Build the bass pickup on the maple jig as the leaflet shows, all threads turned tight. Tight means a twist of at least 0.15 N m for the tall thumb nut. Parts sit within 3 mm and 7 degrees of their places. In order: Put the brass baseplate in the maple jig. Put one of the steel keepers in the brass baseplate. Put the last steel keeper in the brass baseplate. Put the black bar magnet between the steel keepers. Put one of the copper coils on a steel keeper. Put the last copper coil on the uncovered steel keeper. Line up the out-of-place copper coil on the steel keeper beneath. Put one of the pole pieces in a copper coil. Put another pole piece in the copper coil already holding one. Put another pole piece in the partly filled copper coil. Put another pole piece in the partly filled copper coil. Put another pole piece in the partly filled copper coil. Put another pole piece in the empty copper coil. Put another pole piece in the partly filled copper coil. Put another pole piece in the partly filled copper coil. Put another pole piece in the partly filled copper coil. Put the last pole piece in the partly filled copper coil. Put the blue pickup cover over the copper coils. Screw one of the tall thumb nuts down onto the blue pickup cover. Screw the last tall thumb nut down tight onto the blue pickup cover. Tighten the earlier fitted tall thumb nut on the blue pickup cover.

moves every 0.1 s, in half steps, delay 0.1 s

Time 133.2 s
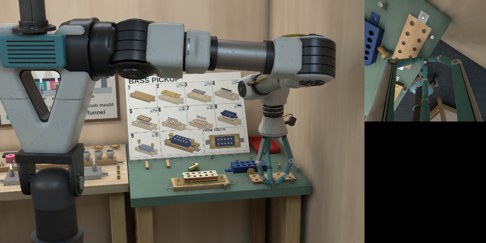C516 R563663639500600500512500401017t500485700i513507699m487508699e568557552

hold
Rt500506500i496498500m504498500
hold
Ri496498500m504498500
Rt500503499i497499499m503498499
Rt500507497i492496497m508495497
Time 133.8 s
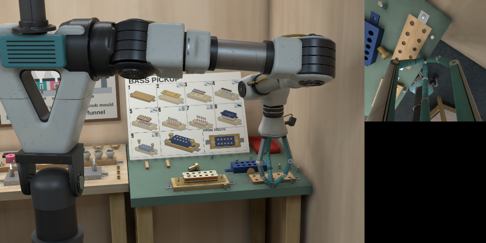C516 R563663639500600500512500401007t500491699i509505699m491505699e568557552

Rt500508497i492495497m509495497
Rt500506498
Rm508496497
Ri492495497
hold
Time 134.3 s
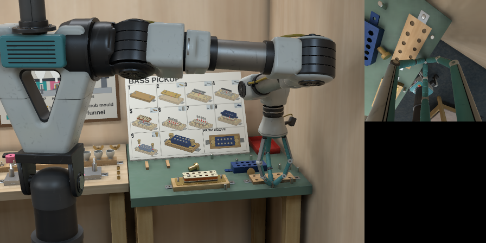C516 R563663639500600500512500401005t500492699i508505699m492505699e568557552

hold
R498478498t500509497i488493495m512493495
R496456499t500512496i484491493m516491493
R484428499500498500500
R465414500500494500500i484490493m516491493
R431420503500486500500
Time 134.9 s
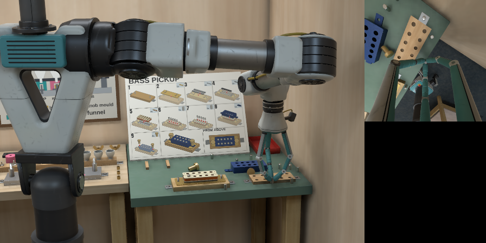C516 R562656639500600500512500401004t500493699i508505699m492505699e568555550

R400438507500478500500m517491493
R376464509498474500500
R364482511498472500500e498510541
R357492511498470500500
R357496511500470500500
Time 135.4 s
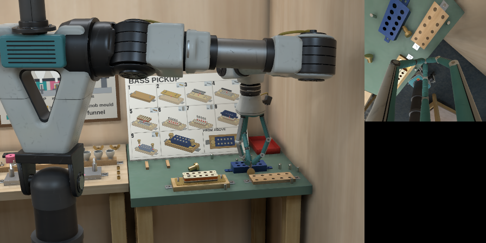C516 R538647641500600500529500404004t500493699i508504699m492505699e568556556

R357498509500470500500
R361500508500470502500
R371504508500472502500
R387512507500476502500
R415522504500482500500
